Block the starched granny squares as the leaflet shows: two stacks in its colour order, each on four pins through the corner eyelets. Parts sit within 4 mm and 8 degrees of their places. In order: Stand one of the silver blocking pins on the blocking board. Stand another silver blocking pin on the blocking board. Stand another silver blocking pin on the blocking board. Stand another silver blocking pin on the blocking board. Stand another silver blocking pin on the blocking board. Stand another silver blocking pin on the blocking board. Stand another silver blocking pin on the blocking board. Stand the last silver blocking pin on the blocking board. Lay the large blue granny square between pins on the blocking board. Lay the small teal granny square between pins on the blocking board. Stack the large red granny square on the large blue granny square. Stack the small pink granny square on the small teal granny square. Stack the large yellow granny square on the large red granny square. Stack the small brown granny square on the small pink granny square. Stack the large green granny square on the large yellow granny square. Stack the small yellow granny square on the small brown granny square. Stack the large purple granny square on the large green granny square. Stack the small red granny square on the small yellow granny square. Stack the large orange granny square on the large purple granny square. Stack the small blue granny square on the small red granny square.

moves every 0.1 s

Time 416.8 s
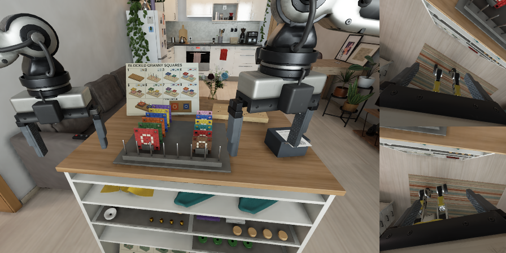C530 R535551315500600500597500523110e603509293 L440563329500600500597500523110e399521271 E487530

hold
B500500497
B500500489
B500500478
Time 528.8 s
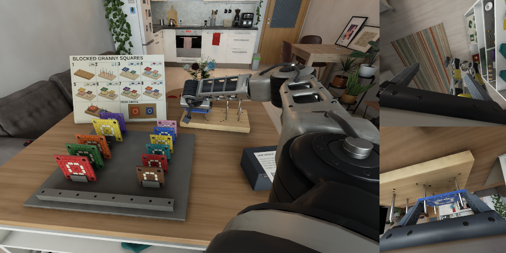C534 R512599427513570571402500517097e559541345 L403559200500600500560500580110e414532135 E447534

R500518500
R500518500
R500512500
R500506499
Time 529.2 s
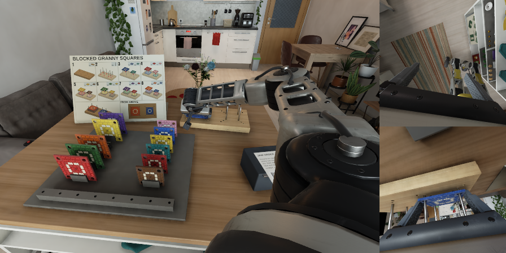C534 R512606427513570571402500517097e558543346 L403559200500600500560500580110e414532135 E447534

R500502499
R499501500
hold
hold
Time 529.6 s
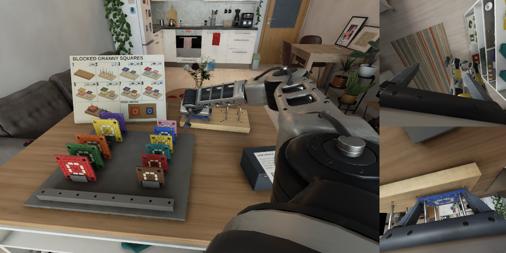C534 R511607427513570571402500517097e557543346 L403559200500600500560500580110e413532135 E447534

R500500500500500500513
hold
hold
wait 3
R500493499
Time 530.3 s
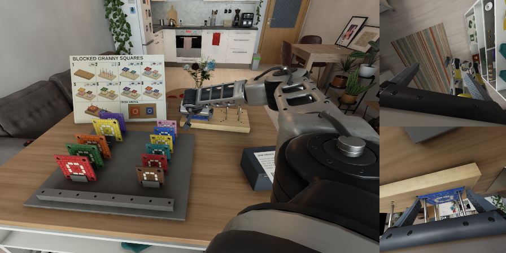C534 R511607427513570571402500517110e557543346 L403559200500600500560500580110e413532135 E447534

R500483499
R500468498500499499500
R499456495500497497500
R495455489498487488500
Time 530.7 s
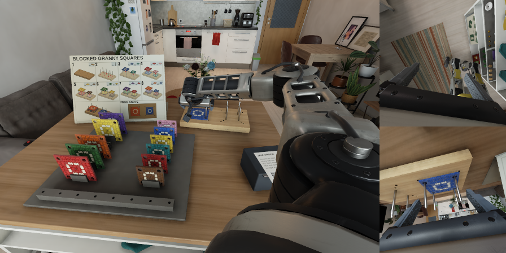C534 R511594425512569571401502515110e561540344 L403559200500600500560500580110e413532135 E447534

R492461482496476477500
R487473475495469469500
R483485469494466466500
R481494465494465465500
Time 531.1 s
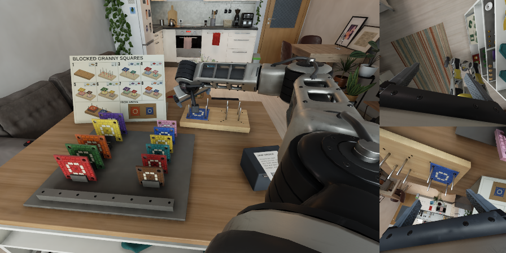C534 R506581415511570571414542472110e564538343 L403559200500600500560500580110e413532135 E447534

R481498464494464465480
R481500464494464465500e496495502 Le501500500
R481500464495464465500
R480500464495464465500
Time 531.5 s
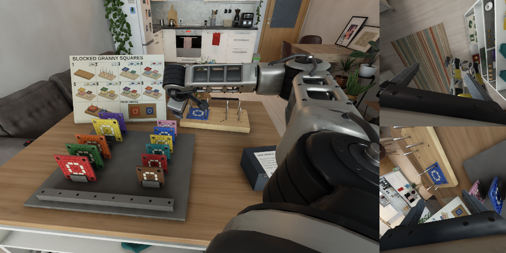C534 R497580399509570571472570435090e563537344 L403559200500600500560500580110e414532135 E447534

R481502464495465465500
R481501464495465465500
R481500464495464465500
R481500464495464466500
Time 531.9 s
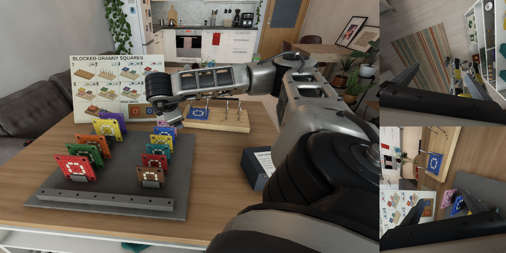C534 R489581383508570571546560435090e556535346 L403558200500600500560500580110e414532135 E447534

R481501465495465466500e478491506
R481502464496465465500e473488506
R481505465496465466500
R484513469497471472500
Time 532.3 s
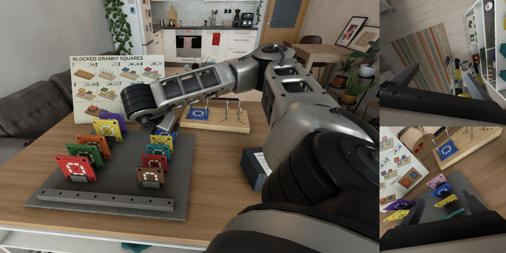C534 R481582367507571570594518472090e545532349 L403559200500600500560500580110e414532135 E447534

R487520476498480481500
R492522486498489490500
R497519496
R500510500500500500500
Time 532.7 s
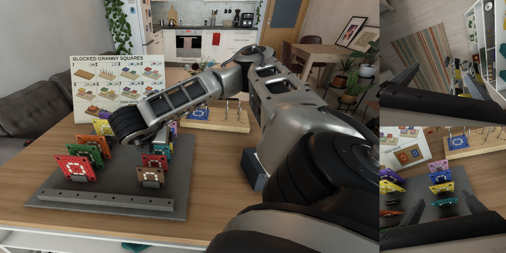C534 R477591360506571570600500491090e538533350 L403559200500600500560500580110e414532135 E447534

R500503500
hold
hold
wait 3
R500505500
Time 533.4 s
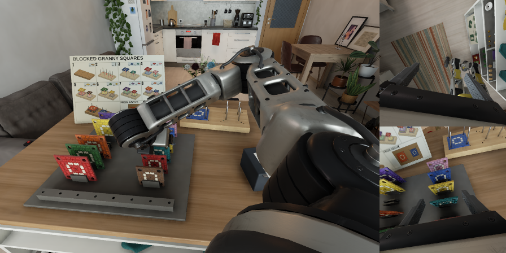C534 R477591360506571570600500491090e537533350 L403559200500600500560500580110e414532135 E447534

R500511500
R500517500
R500519500
R500517500
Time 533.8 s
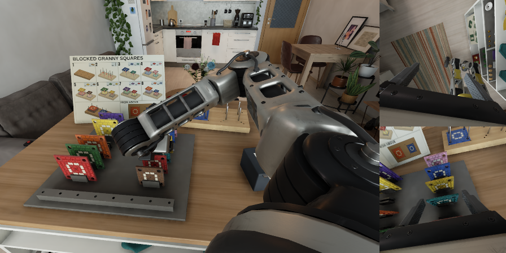C534 R477598360506571570600500491090e536536350 L403559200500600500560500580110e414532135 E447534

R500512500
R500507500
R500502500
hold
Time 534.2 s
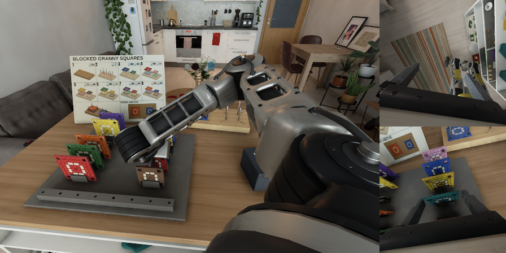C534 R477601360506571570600500491090e535537350 L403559200500600500560500580110e414532135 E447534

R500500500500500500460
R500500500500500500460
R500500500500500500460
R500500500500500500490
R500500500500500500490
R500500500500500500490
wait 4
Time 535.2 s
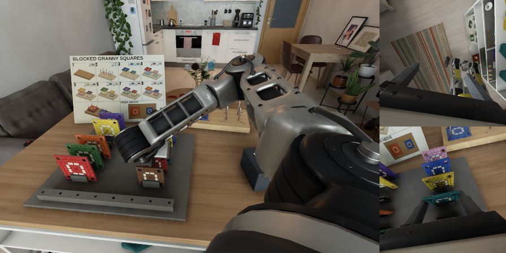C534 R477601360506571570600500491075e535537350 L403559200500600500560500580110e414532135 E447534

R500493500
R500484500
R500473500
R502464501500502501500e510484499
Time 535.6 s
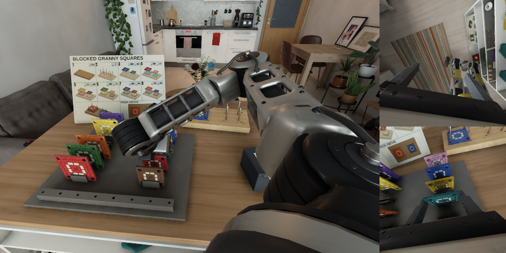C534 R477595360506571570600500491075e537535350 L403559200500600500560500580110e414532135 E447534

R508459507501508508500
R516461514502516515500
R526473522502526524500
R533486528503532530500
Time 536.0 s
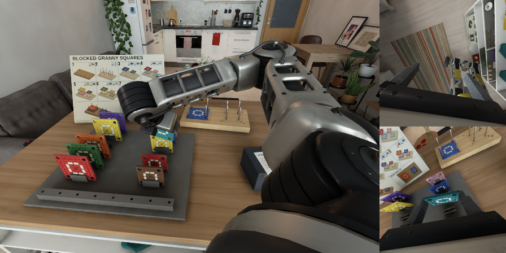C534 R484579366507571570592522468075e549531348 L403558200500600500560500580110e414532135 E447534

R535494531504534532500
R536498531504534533500
R536500531504534533500
R537500531504535533500
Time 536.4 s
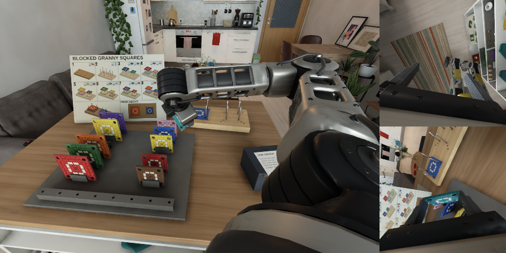C534 R498577378508571570551557436075e567537342 L403558200500600500560500580110e414532135 E447534

R536500531505535532500
R536500531505534532500
R536500531505534533500
R537500531505534533500
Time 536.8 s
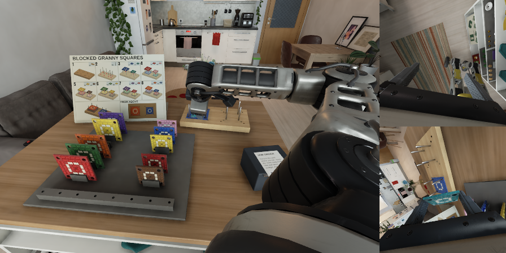C534 R516577393510571570472569434075e579540334 L403558200500600500560500580110e413532135 E447534

R537500531505534533500
R536500531505534533500e513509487
R536499530505534533500e509510490
R536500530505534532500e507509492
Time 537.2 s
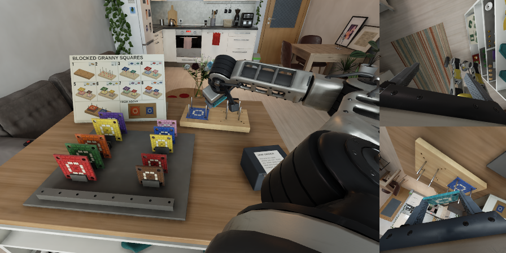C534 R532577407510571570416544468075e586543328 L403558200500600500560500580110e414532135 E447534

R536503531505534532500
R536507531505532530500
R531516526504522521500
R524525520503512511500
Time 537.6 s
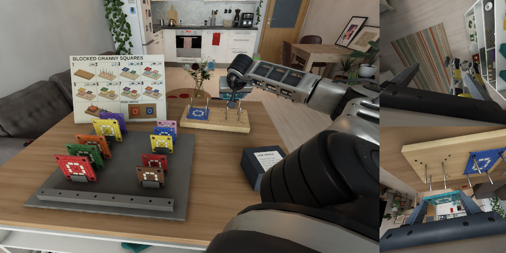C534 R547581420511571569401504512075e587545327 L403559200500600500560500580110e414532135 E447534

R513524511502505504500
R503517503
R499509500
hold
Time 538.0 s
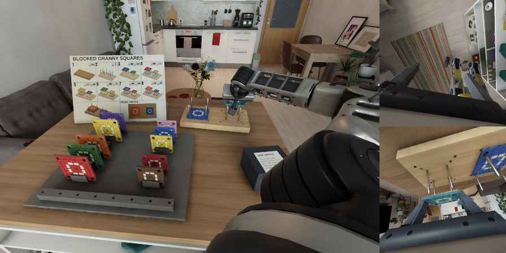C534 R550589423512570570401500517075e587545327 L403559200500600500560500580110e414532135 E447534

hold
R500500499
hold
hold
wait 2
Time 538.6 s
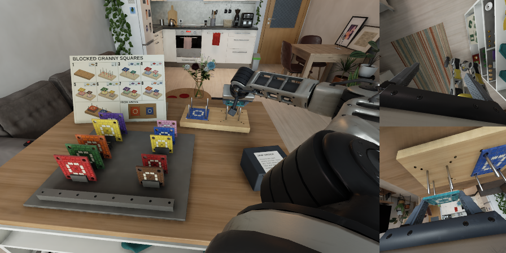C534 R550589423512570570401500517075e587545327 L403559200500600500560500580110e414532135 E447534

R500502500501500500500
R501504500502500500500
R501506500502500500500
R500508500
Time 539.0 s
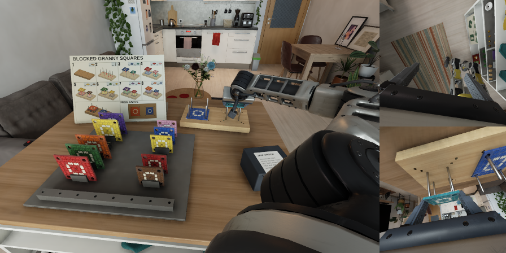C534 R551591423512569572401500517075e587545326 L403559200500600500560500580110e414532135 E447534

R500509500
R500509500
R500512500
R500516500e498501502
